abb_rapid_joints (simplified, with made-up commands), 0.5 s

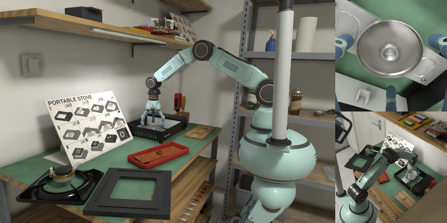R joints 0 51 73 -1 51 1, 616 -1 66, 0 -1 -100, 100 -1 0, 116, tips 0 -66 147, 57 33 147, -57 33 147. Torso joints 314. Base. Camera -71 1145 443, 45 -87 -22, -88 -47 4
MoveAbsJ [-0.2,50.8,72.8,-1.1,51.4,1.3], v10, fine, tool0;
g_MoveTo 116.2;
Set_thumb [0.0,-66.0,146.8];
Set_index [57.4,32.8,146.9];
Set_middle [-57.3,33.0,147.2];
Set_torso [313.6];
Set_base [0.0,0.0,0.0];

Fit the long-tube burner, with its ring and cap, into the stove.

MoveAbsJ [-8.2,46.9,73.8,-1.4,54.4,-3.0], v200, fine, tool0;
g_MoveTo 91.0;
Set_thumb [0.0,-52.7,146.9];
Set_index [46.4,26.2,146.9];
Set_middle [-46.2,26.4,147.1];
Set_base [0.0,-0.1,0.0];
